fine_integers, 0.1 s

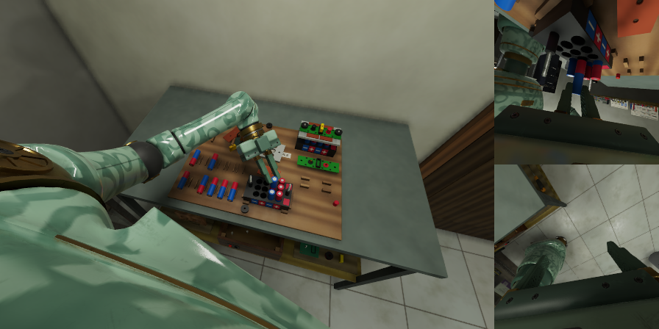R 355 -434 145, 0 0 -100, 0 -100 0, 110. L 416 143 111, -38 -73 -56, 89 -46 0, 17. Base. Head 32 55. Camera 118 39 608, 49 31 -82, 54 -84 0
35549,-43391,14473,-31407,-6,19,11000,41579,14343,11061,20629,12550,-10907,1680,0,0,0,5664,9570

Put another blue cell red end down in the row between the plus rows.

35556,-43407,14464,-31409,-7,13,11000,41615,14338,10520,20628,12548,-10911,0,-4,13,1,5659,9571
